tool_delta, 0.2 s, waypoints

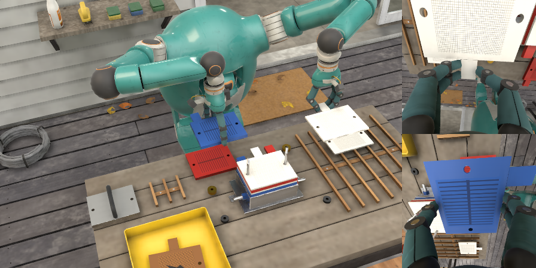R 1 967 1077, 2 100 -2, -30 3 95, 113, tips 0 -65 147, 12 65 148, -12 65 148. L 339 948 1141, 4 100 -2, -95 3 -31, 21, tips 0 19 145, 12 -19 146, -12 -19 146. Base. Camera 1146, -3 68 74, 100 5 0

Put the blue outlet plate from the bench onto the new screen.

R462448487500500500485t500541500i500468502m500468502 L500500500500500500485t500469485i500527487m500526489 B500500500
